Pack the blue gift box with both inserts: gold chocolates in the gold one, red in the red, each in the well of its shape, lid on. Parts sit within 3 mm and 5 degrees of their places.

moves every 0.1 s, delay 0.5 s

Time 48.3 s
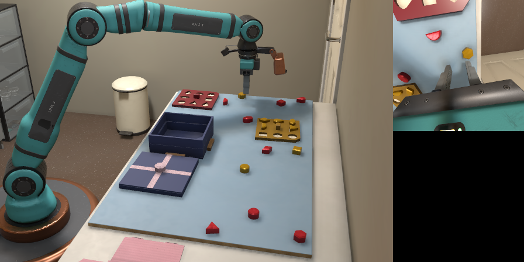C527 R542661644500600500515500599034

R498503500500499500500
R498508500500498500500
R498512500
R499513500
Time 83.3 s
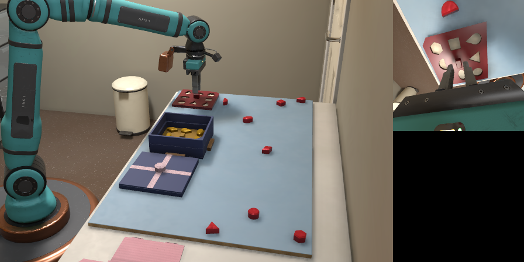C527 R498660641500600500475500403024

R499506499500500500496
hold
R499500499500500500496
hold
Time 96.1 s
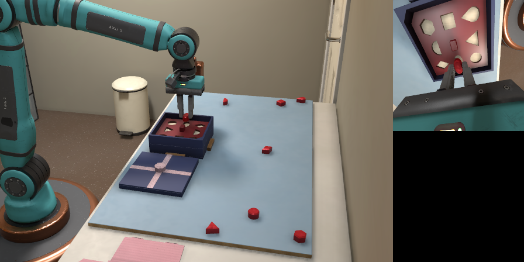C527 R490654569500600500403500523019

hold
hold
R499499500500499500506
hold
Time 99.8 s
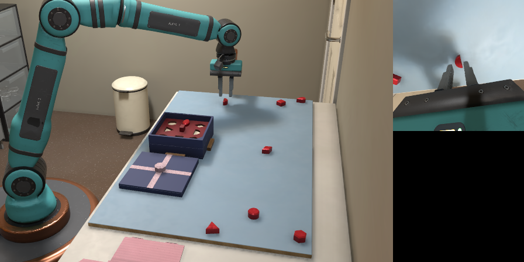C527 R524663633500600500401500515025

R499500499500500500497
hold
R499498500500500500497
hold
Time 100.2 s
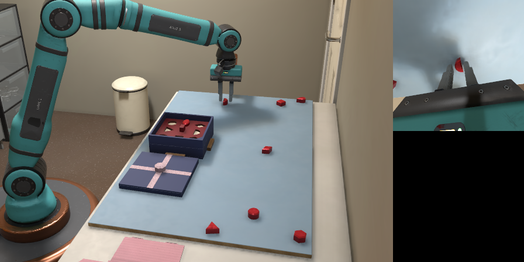C527 R524667633500600500401500515022

R499498500500500499497
hold
hold
R499494499
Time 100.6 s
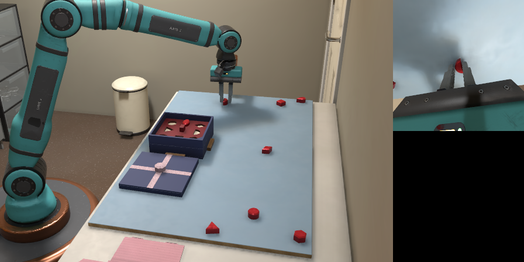C527 R525667632500600500401500515017

R498489497
R495480488
R491473477500501500500
R485467459
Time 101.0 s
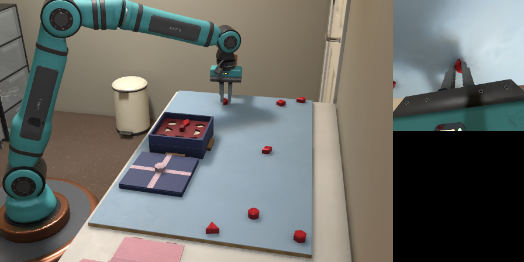C527 R525667633500600500401500515016

R480465445500502500500
R476466433
R474471429500502500500
R474480428500502500500
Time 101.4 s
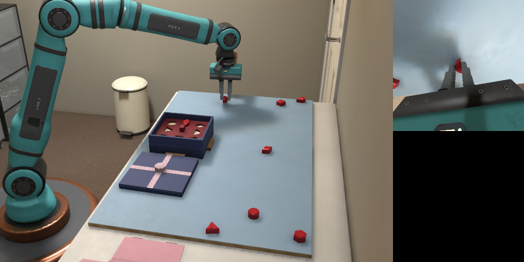C527 R524662629500600500401500516016

R473488427500502501500
R474495426500502501500
R474498426499502500500
R474500426499502500500
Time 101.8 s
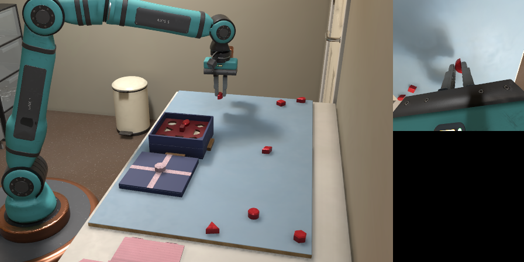C527 R517651609501600500402501517016

R474500427499502500500
R476501433499502500500
R478501441499502500500
R484501458
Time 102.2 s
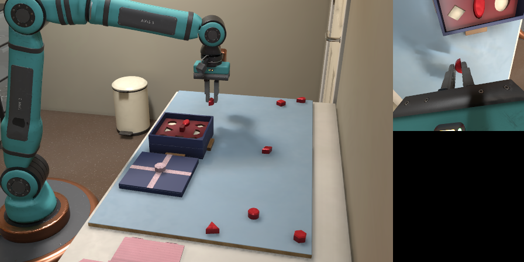C527 R508649585500600501402500520016

R490501473
hold
hold
hold
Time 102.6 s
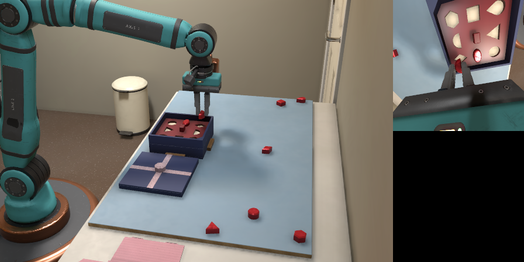C527 R500649562500600500402500522016

R499499500
hold
hold
R499508500
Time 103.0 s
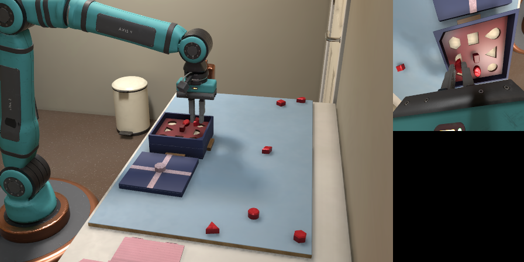C527 R498650555500600500403500522016

R499517500
R499521500
R499517500
R499510500
R499506500
R499503500
R499501500501500500506
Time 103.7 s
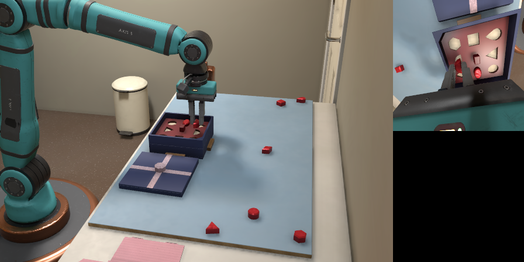C527 R498653555500600500403500522016

hold
R499498500
R499492500
R499486500
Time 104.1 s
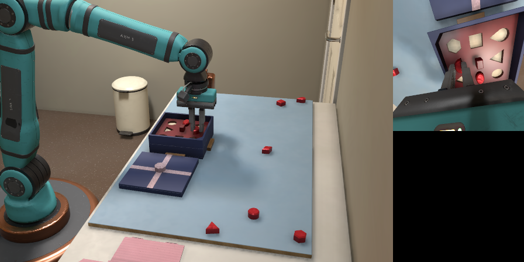C527 R498657555500600500403500522016

R500481500
R502480499499501500506
R510485497500502500500
R521491495500504500500
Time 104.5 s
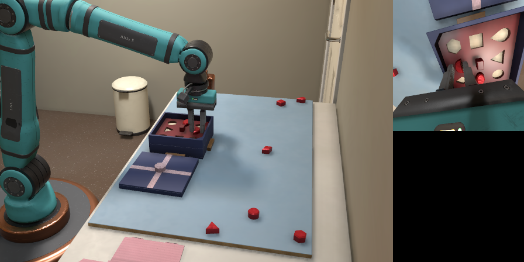C527 R498657555500600500403500522022

R539498490500507500500
R554499487500509500500
R564499484500511500500
R569499483500512500500
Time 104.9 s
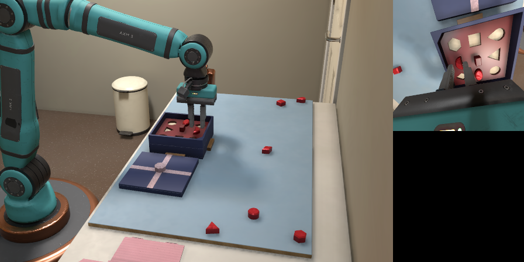C527 R499651555500600500403500523028

R571500482500512499500
R570504483499512499500
R565513484499511499500
R556522486500510500500
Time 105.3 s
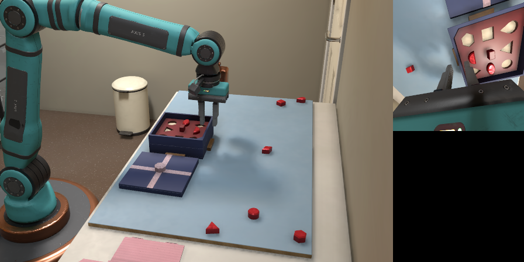C527 R512651552500600500405500531028

R540526490500507500500
R524524493500504499500
R511515497
R503506499500501499500
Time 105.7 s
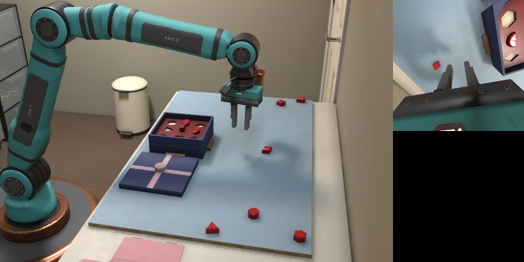C527 R539652545500600500411500545028

hold
hold
hold
R499504499500499500500
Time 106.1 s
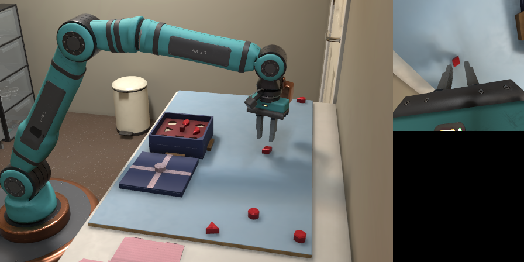C527 R550660543499600500414499551028

R499509499
R499513499
R499513500
R498510500
R498507500500500500497
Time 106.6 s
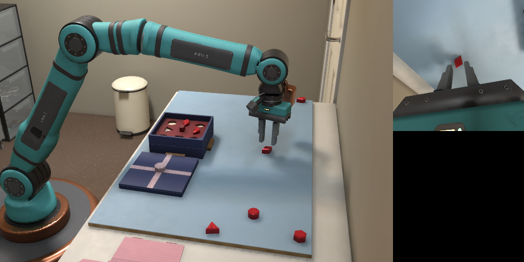C527 R550661543500600500414500551028

hold
R499500500500500500497
hold
R499498500500500499497
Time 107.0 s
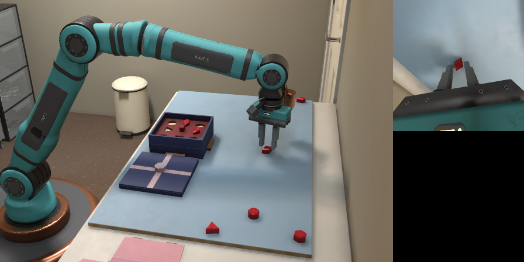C527 R550666542500600500414500551028

hold
R499498500500500500497
hold
R499498500
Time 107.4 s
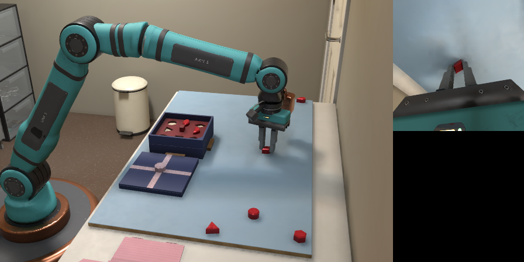C527 R550667542500600500414500551022

R499492500
R497483501500501499500
R489471505500504499500
R477463510500508500500
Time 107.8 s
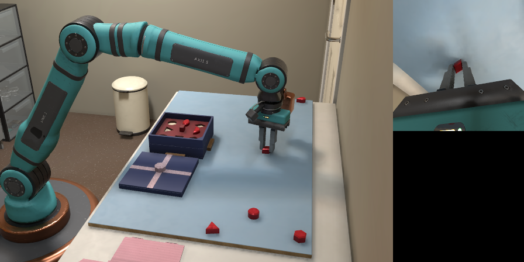C527 R550667542500600500414500551019

R461458518500515500500
R447461525500520500500
R437470530500524500500
R432482532500526500500
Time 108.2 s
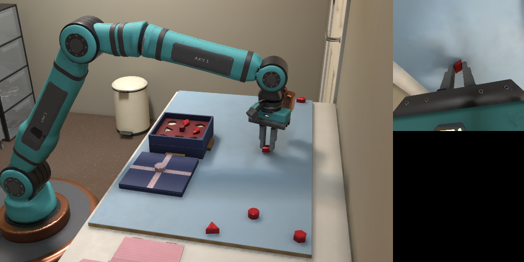C527 R550663543500600500415500552019

R430492533500527500500
R431498533500527500500
R436500531500525500500
R445501526500521500500
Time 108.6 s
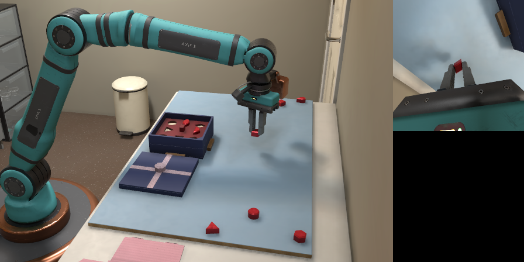C527 R534650550500600500427500568019

R460501518501515500500
R475500511501509501500
R488500505
R495499502500502500500
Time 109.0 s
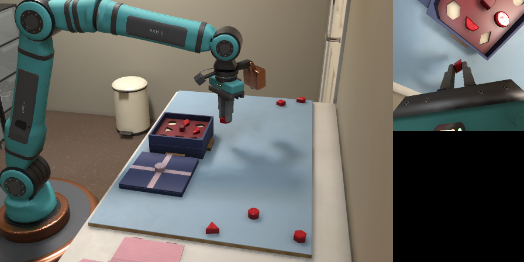C527 R514649560500600500448501586019

hold
hold
hold
hold
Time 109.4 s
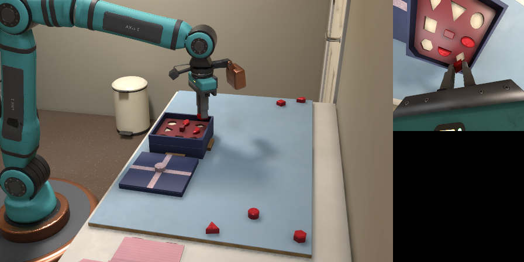C527 R501649566500600500464500593019

R499508500
R499517500
R499521500
R499517500
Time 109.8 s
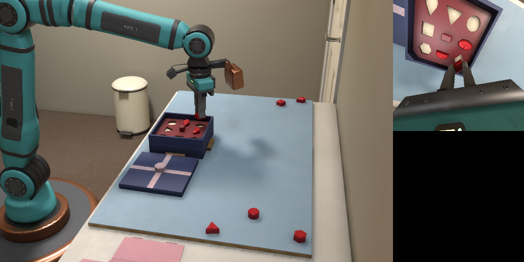C527 R501650566500600500465500594019

R499510500
R499506500
R499503500
R499501500500500500506
hold
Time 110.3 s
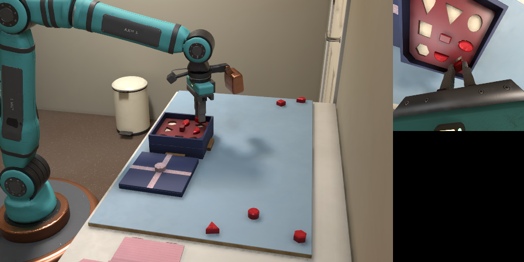C527 R501655566500600500465500594019

R499498500
R499494500
R499489500
R499483500
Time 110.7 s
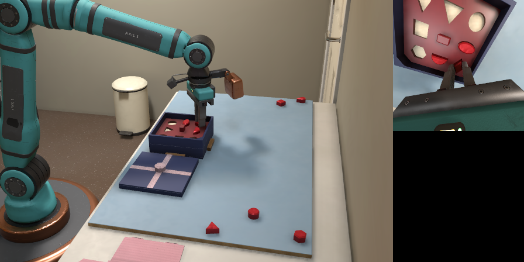C527 R501658566500600500465500594025

R499480500
R502484502500501500500
R506489506500504500507
R518495515500509500500
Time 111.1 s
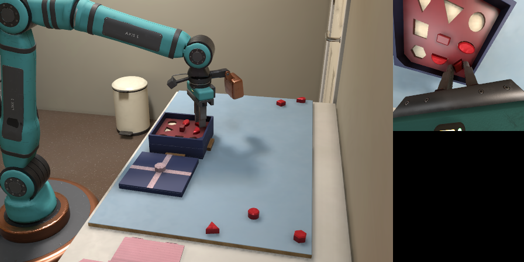C527 R501656566500600500465500594025

R530498525500515500500
R542499536500521500500
R550499543500526500500
R554499546500528500500
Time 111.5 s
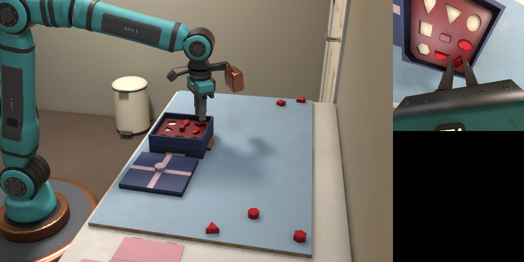C527 R501651567500600500466500594032

R555499547500529500500
R556499547500529499500
R556498548500529499500
R556498547500529499500
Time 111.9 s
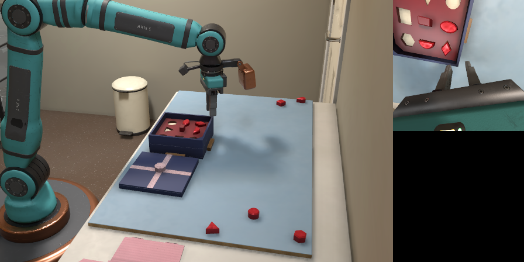C527 R516651579500600500491500600032

R555499547501529500500
R555501547501529500500
R556503547501529499500
R556508547500529499500
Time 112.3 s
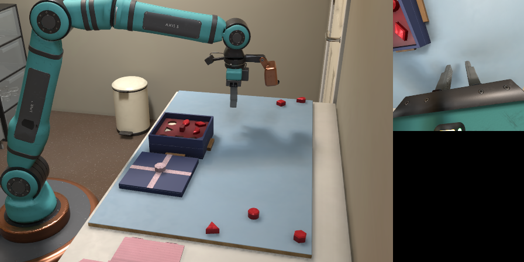C527 R536651596500600499525501597032

R555514546500528499500
R550520543500526500500
R544522537500523500500
R531519526500516500500
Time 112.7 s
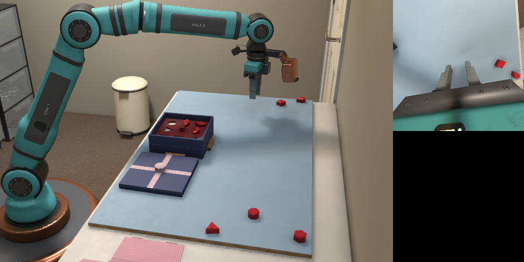C527 R555651612500600500556500583032

R518513516501510499500
R507506507
R502502503
hold
